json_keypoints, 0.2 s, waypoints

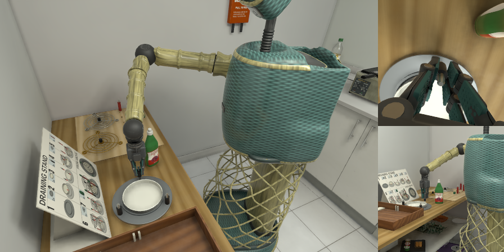R 611 141 76, 0 0 -100, -98 -20 0, 17. Base. Camera 443 948 845, -7 -84 -55, -100 7 2
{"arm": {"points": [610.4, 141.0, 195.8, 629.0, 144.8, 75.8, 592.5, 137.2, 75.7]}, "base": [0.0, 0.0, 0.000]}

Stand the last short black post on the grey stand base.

{"arm": {"points": [611.7, 141.1, 167.7, 620.8, 143.1, 47.7, 600.8, 139.0, 47.8]}, "base": [0.0, 0.0, -0.001]}
